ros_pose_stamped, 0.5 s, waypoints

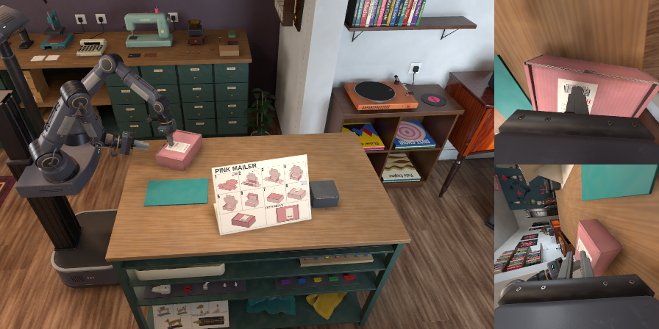R 463 -56 150, 94 9 -34, -34 -3 -94, 13. L 570 45 86, 10 -15 -98, 36 93 -11, 0. Base. Camera 839 -1484 1249, 7 75 -66, 100 -8 1
right_pose: {position: {x: 0.4625, y: -0.0562, z: 0.1499}, orientation: {x: -0.605, y: 0.551, z: -0.388, w: 0.425}}
right_gripper: {position: 0.0130}
left_pose: {position: {x: 0.5696, y: 0.0449, z: 0.0860}, orientation: {x: 0.178, y: 0.980, z: -0.065, w: 0.060}}
left_gripper: {position: 0.0000}
base: {forward: 0.0000, left: 0.0000, turn_left: 0.000}

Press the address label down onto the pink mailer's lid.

right_pose: {position: {x: 0.4678, y: -0.0795, z: 0.1729}, orientation: {x: -0.605, y: 0.551, z: -0.387, w: 0.424}}
right_gripper: {position: 0.0530}
left_pose: {position: {x: 0.5861, y: 0.0808, z: 0.1460}, orientation: {x: 0.178, y: 0.980, z: -0.065, w: 0.059}}
left_gripper: {position: 0.0400}
base: {forward: 0.0000, left: 0.0002, turn_left: 0.000}
